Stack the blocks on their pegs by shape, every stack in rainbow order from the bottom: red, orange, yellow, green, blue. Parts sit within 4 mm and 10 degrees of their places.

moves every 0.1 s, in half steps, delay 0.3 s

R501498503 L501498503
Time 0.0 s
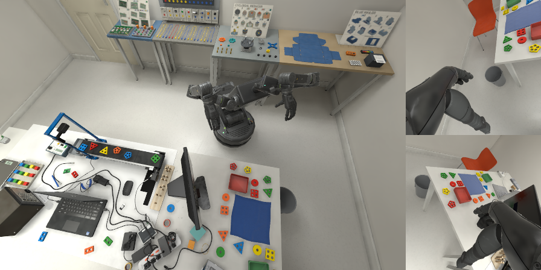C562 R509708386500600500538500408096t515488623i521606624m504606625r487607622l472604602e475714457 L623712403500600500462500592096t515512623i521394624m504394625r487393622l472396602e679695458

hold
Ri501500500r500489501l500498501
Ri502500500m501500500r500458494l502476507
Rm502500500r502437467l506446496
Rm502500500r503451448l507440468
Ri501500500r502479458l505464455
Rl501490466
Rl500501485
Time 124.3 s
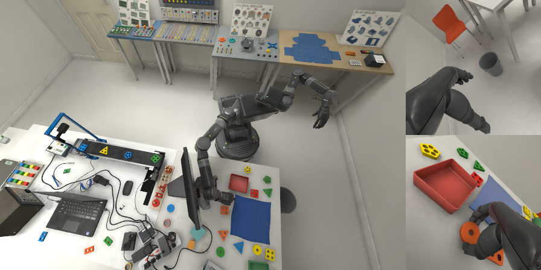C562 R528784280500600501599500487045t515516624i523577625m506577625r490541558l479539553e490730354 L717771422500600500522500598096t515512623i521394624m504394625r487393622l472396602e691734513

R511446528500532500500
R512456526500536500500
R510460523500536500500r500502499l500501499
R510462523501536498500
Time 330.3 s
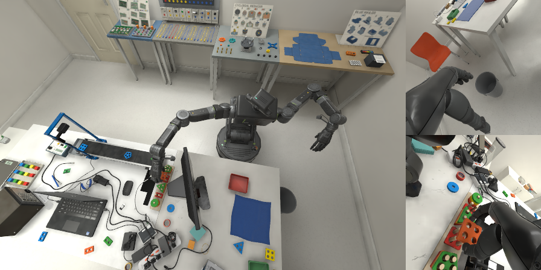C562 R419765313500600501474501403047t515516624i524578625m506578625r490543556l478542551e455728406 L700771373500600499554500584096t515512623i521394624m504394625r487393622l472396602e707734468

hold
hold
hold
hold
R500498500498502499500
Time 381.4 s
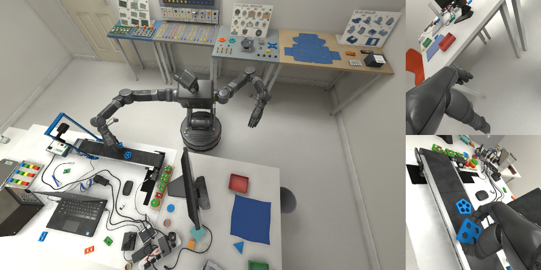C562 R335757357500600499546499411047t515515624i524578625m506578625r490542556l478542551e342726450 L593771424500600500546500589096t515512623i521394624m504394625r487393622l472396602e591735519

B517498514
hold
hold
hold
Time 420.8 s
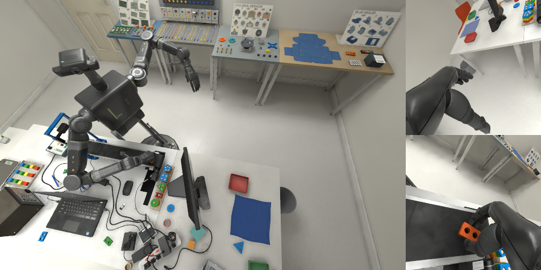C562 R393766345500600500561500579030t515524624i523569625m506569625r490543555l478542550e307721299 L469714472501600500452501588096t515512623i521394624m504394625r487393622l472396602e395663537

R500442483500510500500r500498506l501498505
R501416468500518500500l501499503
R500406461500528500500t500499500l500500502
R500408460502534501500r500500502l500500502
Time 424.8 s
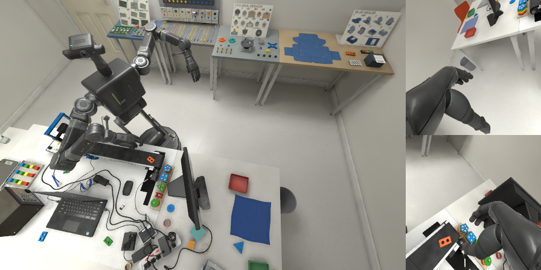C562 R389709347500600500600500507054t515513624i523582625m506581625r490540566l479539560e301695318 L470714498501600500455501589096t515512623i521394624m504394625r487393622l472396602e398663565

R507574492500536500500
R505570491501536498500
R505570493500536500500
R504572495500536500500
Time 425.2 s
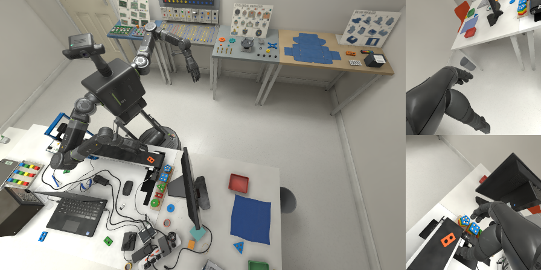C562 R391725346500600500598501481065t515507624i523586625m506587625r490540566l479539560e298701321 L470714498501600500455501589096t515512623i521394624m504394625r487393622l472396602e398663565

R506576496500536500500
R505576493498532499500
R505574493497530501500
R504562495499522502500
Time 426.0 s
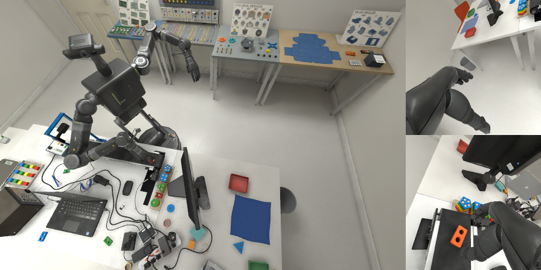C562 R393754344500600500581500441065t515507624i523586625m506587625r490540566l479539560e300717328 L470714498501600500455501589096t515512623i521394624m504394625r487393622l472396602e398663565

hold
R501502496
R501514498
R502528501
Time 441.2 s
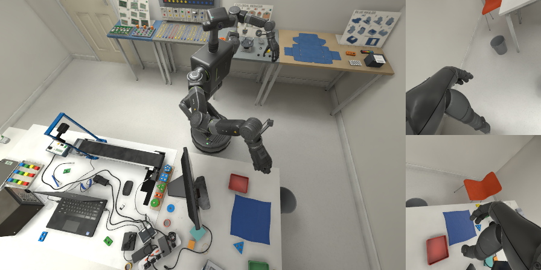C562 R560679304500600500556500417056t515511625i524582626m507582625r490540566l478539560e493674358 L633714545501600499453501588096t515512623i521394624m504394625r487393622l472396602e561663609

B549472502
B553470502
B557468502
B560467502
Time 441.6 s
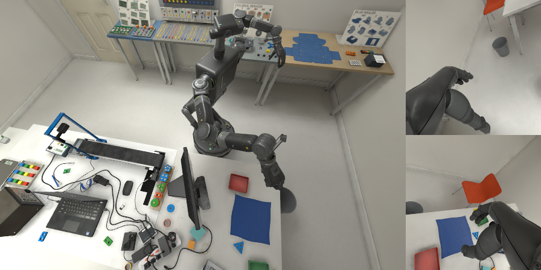C562 R570680284500600500557500418056t515511625i524582626m507582625r490540566l478539560e502674339 L642714525501600499453501588096t515512623i521394624m504394625r487393622l472396602e569663590

B562466502
B561466502
B561466503
B559467503
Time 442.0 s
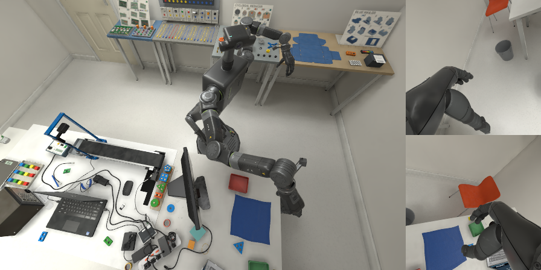C562 R583680257500600500557500418056t515511625i524582626m507582625r490540566l478539560e514674312 L653714499501600500453501588096t515512623i521394624m504394625r487393622l472396602e580663563

B556469502
B551471501
B547474502
B542477502
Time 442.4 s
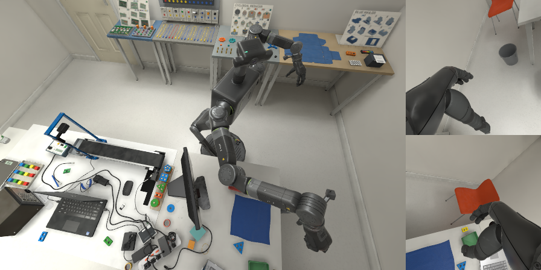C562 R597680230500600501558501418056t515511625i524582626m507582625r490540566l478539560e527674285 L665714472500600500452500588096t515512623i521394624m504394625r487393622l472396602e591663537

B535481501
B528484501
R497494507 B521488501
B513493501
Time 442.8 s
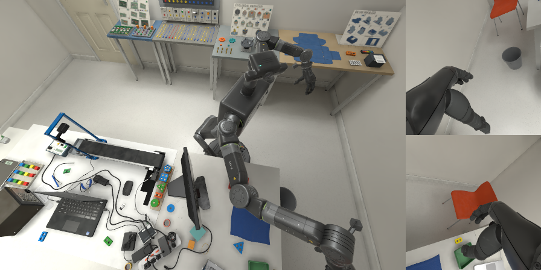C562 R606681211500600501558501419056t515511625i524582626m507582625r490540566l478539560e537674266 L674714454500600500452500587096t515512623i521394624m504394625r487393622l472396602e599663518

hold
hold
hold
hold
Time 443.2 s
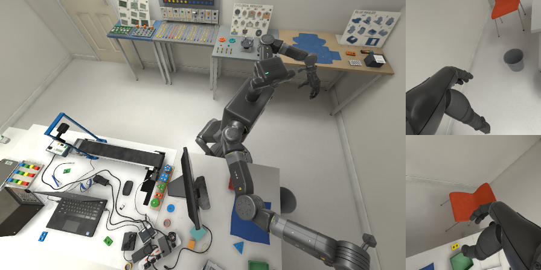C562 R610680205500600501558501419056t515511625i524582626m507582625r490540566l478539560e540674260 L676714447500600500451500587096t515512623i521394624m504394625r487393622l472396602e601663512

hold
hold
hold
hold
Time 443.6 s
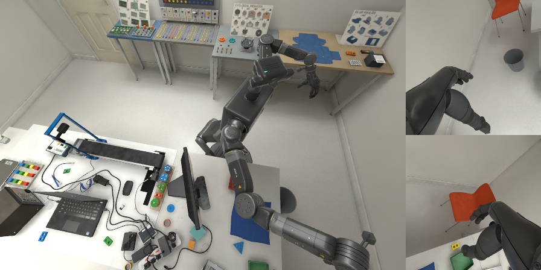C562 R609680206500600500558500419056t515511625i524582626m507582625r490540566l478539560e540674260 L676714449501600500451501587096t515512623i521394624m504394625r487393622l472396602e601663512

hold
R500500500 L500500500
R501510498e509518499 L501508498e501502498
R501526498e517542500 L501524498e500512496
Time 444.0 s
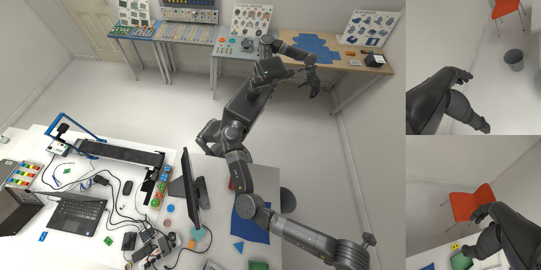C562 R609680206500600500558500419056t515511625i524582626m507582625r490540566l478539560e540674260 L676714448501600500451501587096t515512623i521394624m504394625r487393622l472396602e602663512

R503546497e518560498 L501540498e500520494
R503548497e514560497 L503544499e500524494
R503544499e514556497 L500542500e500528494
R500534500e512546496 L500532500e498528493
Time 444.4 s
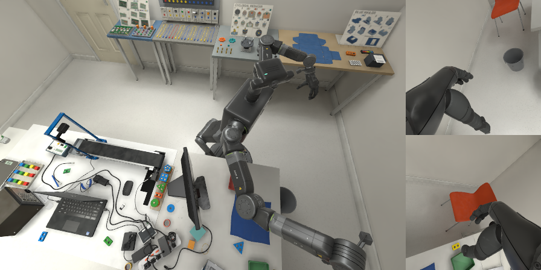C562 R610685206500600500558500419056t515511625i524582626m507582625r490540566l478539560e542682260 L676719448501600500451501587096t515512623i521394624m504394625r487393622l472396602e602666511

R498534499501500503500e510544495 L500532500500500500500e498530493
R498536499e513548494 L501536498e498534493
R500536500e513552494 L501536498e498538493
R501536498e515556495 L500536500e497538492
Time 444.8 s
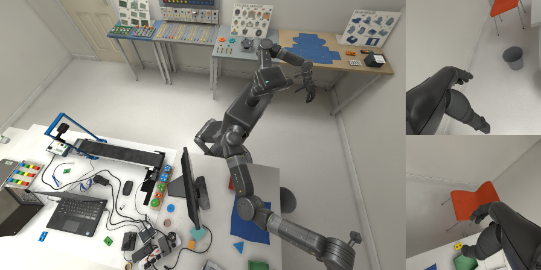C562 R610695205499600501558501419056t515511625i524582626m507582625r490540566l478539560e545693259 L676729448500600500451500587096t515512623i521394624m504394625r487393622l472396602e601672510

R500530500e517552494 L498532499e495540492
R499518502499500497500e519544494 L498520499e492538493
R497500501e513522499 L499504502
hold
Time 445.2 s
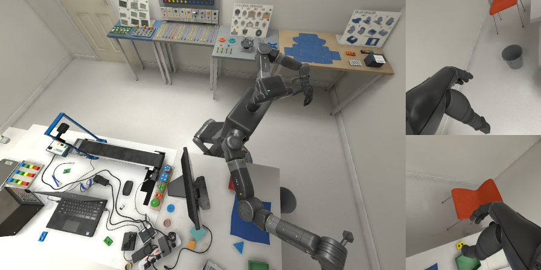C562 R610702205499600501558501419056t515511625i524582626m507582625r490540566l478539560e548705258 L676736448500600500451500587096t515512623i521394624m504394625r487393622l472396602e600680508

L499498502
hold
hold
R495524490499504502500t500495500i500504500m500505500
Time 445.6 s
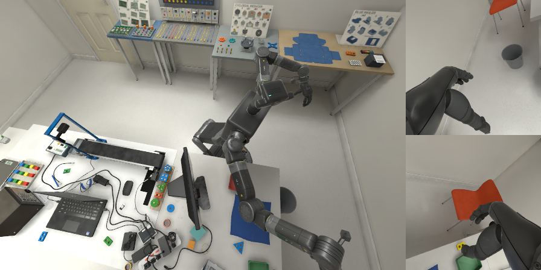C562 R609702206500600500558500419056t515511625i524582626m507582625r490540566l478539560e549707258 L676736448500600500451501587096t515512623i521394624m504394625r487393622l472396602e600682508

R486550480499510502500
R478574468500516500500
R474590460500524500500
R473596458500528500500
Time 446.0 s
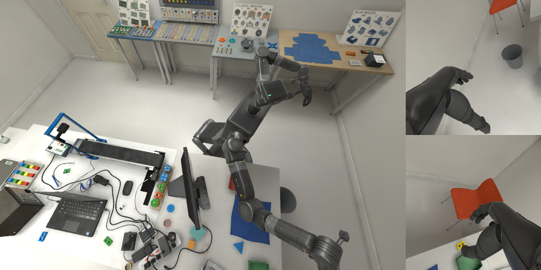C562 R608707204499600500556500417063t515508625i524585626m507586625r490540566l478539560e548710258 L676737448500600500451500587096t515512623i521394624m504394625r487393622l472396602e600682508

R473598458500532500500
R473598458500536500500
R474598460500536500500
R474598460500536500500
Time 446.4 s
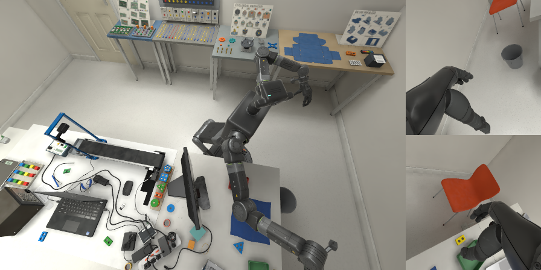C562 R603727195500600500538501407065t515507625i524586626m507587625r490540566l478539560e542720259 L676736448500600500451500587096t515512623i521394624m504394625r487393622l472396602e600682508

R474600460500536500500
R474600460497534501500
R476598461497532501500
R477590464500526500500
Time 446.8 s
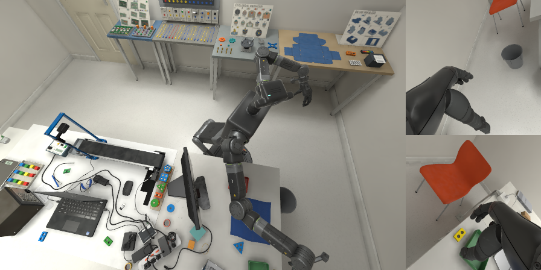C562 R597749186500600501512501401065t515507625i524586626m507587625r490540566l478539560e540728261 L676736448500600500451500587096t515512623i521394624m504394625r487393622l472396602e600682508

R480582469500520500500
R484564475497514501500
R489544483497510501500
R493520491
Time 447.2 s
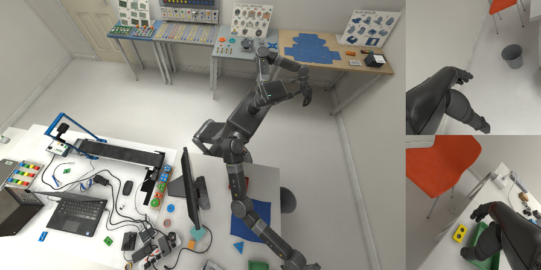C562 R592769178500600501492501400065t515507625i524586626m507587625r490540566l478539560e544732263 L676736448500600500451500587096t515512623i521394624m504394625r487393622l472396602e600682508

hold
hold
hold
hold
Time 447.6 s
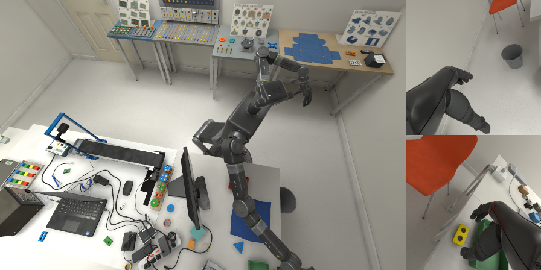C562 R590775176499600500487500401065t515507625i524586626m507587625r490540566l478539560e546733263 L676736448500600500451500587096t515512623i521394624m504394625r487393622l472396602e600682508

hold
R502498501
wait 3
R503514499
R503528497501502498500
R503538497
R501536498
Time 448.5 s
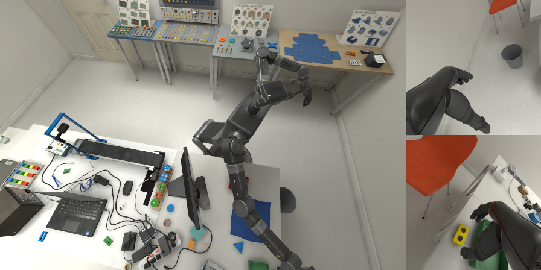C562 R591775176499600500487500401065t515507625i524586626m507587625r490540566l478539560e546733264 L676737448500600500451500587096t515512623i521394624m504394625r487393622l472396602e600682508

R500532500
R500522500
R500512500
R500506500
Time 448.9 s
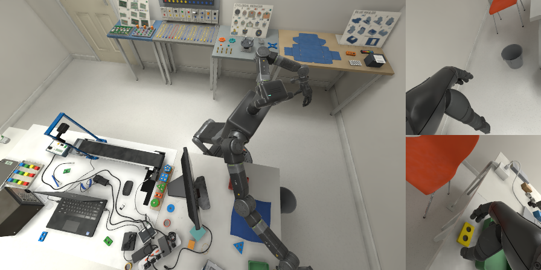C562 R591782176500600500486500401065t515507625i524586626m507587625r490540566l478539560e548734265 L676737448500600500451500587096t515512623i521394624m504394625r487393622l472396602e600682508

hold
R500500500
hold
hold
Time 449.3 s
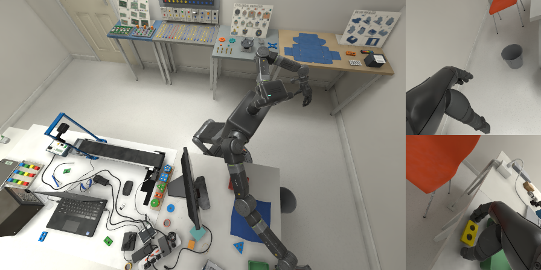C562 R591785176500600500486500401065t515507625i524586626m507587625r490540566l478539560e549735265 L676737448500600500451500587096t515512623i521394624m504394625r487393622l472396602e600682508

Rt500506500i500496500m500494501
Rt500511500i500490500m500489501
Rt500512500i500489500m500488500
Rt500510500i500490500
Rt500503499i499499499m499499499l501500499
Rt501510498i499498499m499497498r500500498l501500497
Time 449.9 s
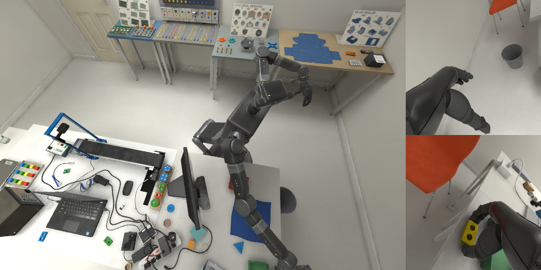C562 R591785176500600500486500401049t515514625i524578626m507579626r490540566l478539560e549735265 L676737448500600500451500587096t515512623i521394624m504394625r487393622l472396602e600682508

Rt502516497i499495499m499494498r500500497
Ri499493499r500500497l501500497
Rt501516498i499491499m500491499r500500497l500500497
Rr500500497
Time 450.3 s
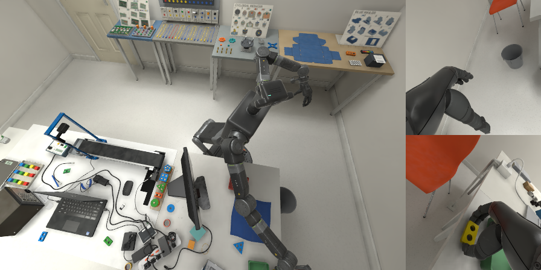C562 R591785176500600500486500401048t515516624i524579625m506579625r490540564l479539558e549735265 L676737448500600500451500587096t515512623i521394624m504394625r487393622l472396602e600682508

Rt500515498r500500497l500500498
Rr500500497l500501498
R500498500
R500486500r500501498l500501498
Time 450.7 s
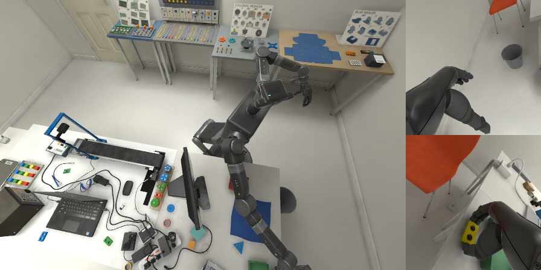C562 R591785176500600500486500401048t515515624i523578625m506578625r490540560l479539555e549735265 L676737448500600500451500587096t515512623i521394624m504394625r487393622l472396602e600682508

R498470499
R492444505499498502500e470492489
R484426515500494500500t500516498i500492499m500492498r499501499l500501499
R468428535500492500500
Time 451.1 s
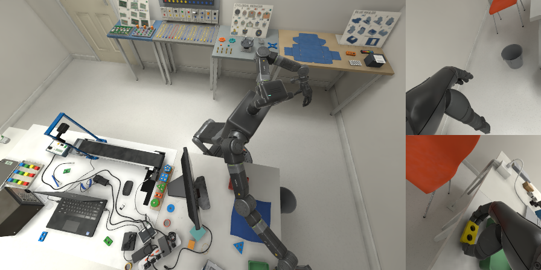C562 R591782176500600500486500401048t515515624i523578625m506578626r491540558l478541552e548734265 L676737448500600500451500587096t515512623i521394624m504394625r487393622l472396602e600682508

R455438556500490500500
R451450573502488501500r500502499
R454460581502486501500
R462470588502484501500
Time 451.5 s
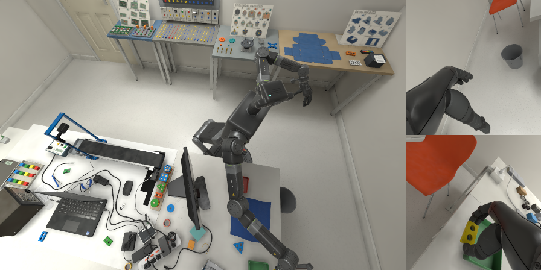C562 R585768183500600499492499400048t514515624i524578625m506578625r490541557l478542551e533735263 L676736448500600500451500587096t515512623i521394624m504394625r487393622l472396602e600683508

R473476594503484499500
R485480597503484499500
R497482599502484501500e441486514
R509486600504486501500e460488510
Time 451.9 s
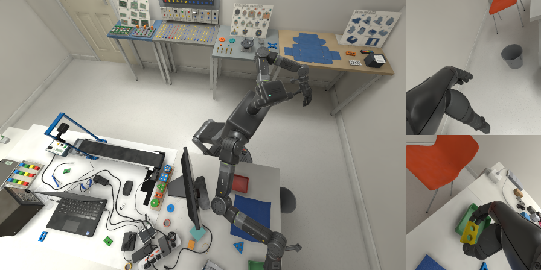C562 R576760204500600499504499400048t514515624i524578625m506578625r490543556l478542551e512736267 L676736448500600500451500587096t515512623i521394624m504394625r487393622l472396602e600683508

R521490596504488501500
R531492587502488501500
R534494575502490501500
R532496557502494501500
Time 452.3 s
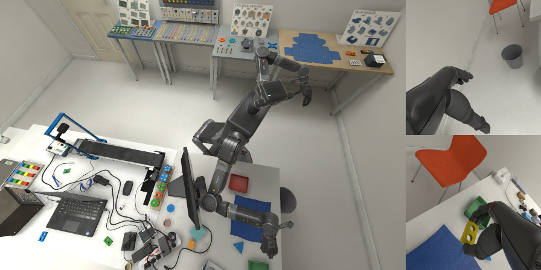C562 R578758223500600499513499401048t514515624i524578625m506578625r490543556l478542551e503734269 L676736449500600500451500587096t515512623i521394624m504394625r487393622l472396602e600682508

R526498538502496501500t502516497
R516500519
hold
hold
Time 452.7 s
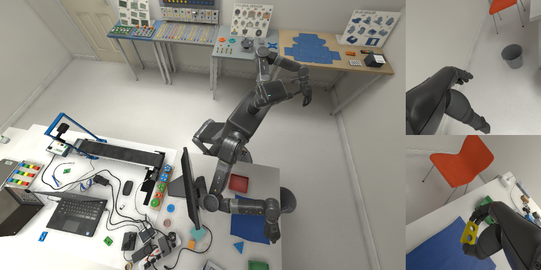C562 R584757236500600499518500402047t514515624i524578625m506578625r490543556l478542551e506737269 L676737449500600500451500587096t515512623i521394624m504394625r487393622l472396602e600682508

hold
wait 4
B498501500
B493505502
R502500501 B486510504
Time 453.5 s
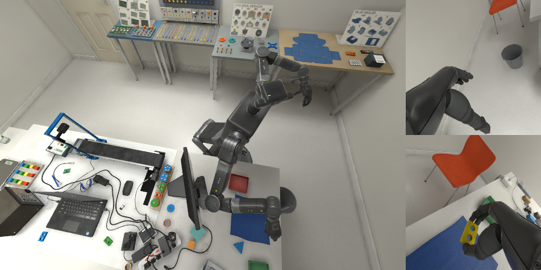C562 R585757236500600500518500402047t515515624i524578625m506578625r490543556l478542551e507738269 L676736449500600500451500587096t515512623i521394624m504394625r487393622l472396602e600682508

B479516505
B471521507
B465526508
B459530510
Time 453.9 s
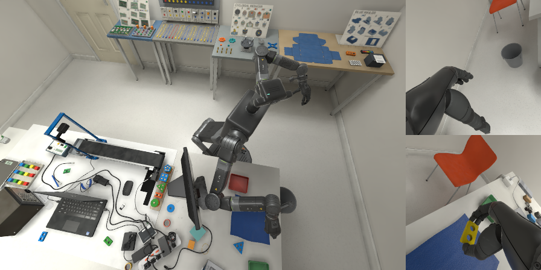C562 R584758242499600500519500402047t515515624i524578625m506578625r490543556l478542551e506738275 L674736455500600500450500587096t515512623i521394624m504394625r487393622l472396602e596682515

B454533511
B450536512
B446539513
B445540514
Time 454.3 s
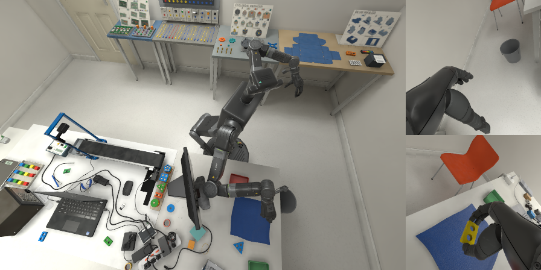C562 R582757263500600500522500402047t515515624i524578625m506578625r490543556l478542551e503738294 L665737479500600500448500585096t515512623i521394624m504394625r487393622l472396602e586682536

B443541514
B444541514
B444540514
B446538513
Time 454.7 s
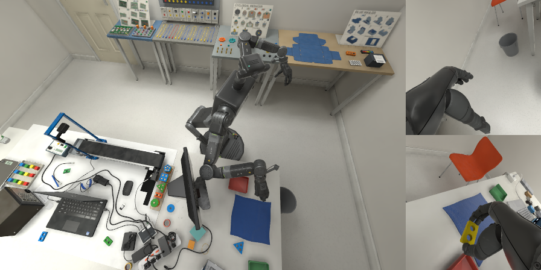C562 R577757293500600500526500403047t515515624i524578625m506578625r490543556l478542551e498738319 L652737511500600500445500583096t515512623i521394624m504394625r487393622l472396602e571682565

B450536512
B453534511
B458531510
B464527509
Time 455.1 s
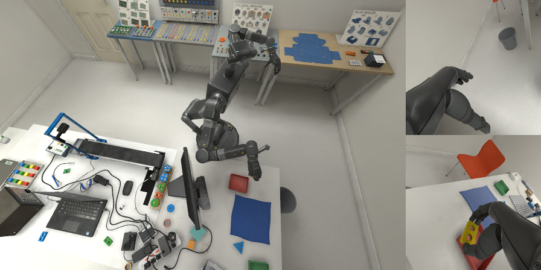C562 R572757321500600500530500405047t515515624i524578625m506578625r490543556l478542551e491738344 L637736543500600500441501581096t515512623i521394624m504394625r487393622l472396602e554682592

B470522508
B477517506
B484512504
B492506502
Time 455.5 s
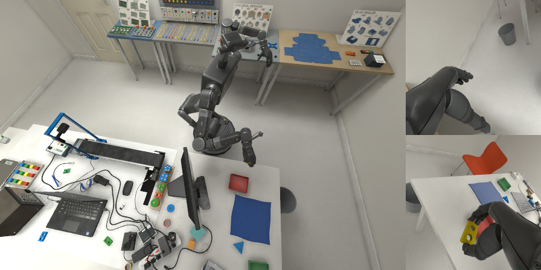C562 R568757341500600499532500405047t515515624i524578625m506578625r490543556l478542551e486738361 L627737564500600499439501579096t515512623i521394624m504394625r487393622l472396602e543682611

B495501500
B493497500
B486495500
B477493500
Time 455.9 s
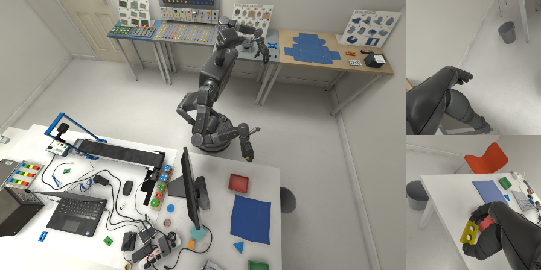C562 R566757345499600500533500406047t515515624i524578625m506578625r490543556l478542551e484738366 L624737569500600500439500579096t515512623i521394624m504394625r487393622l472396602e539682616

B469491500
B462488500
B456486500
B450485500
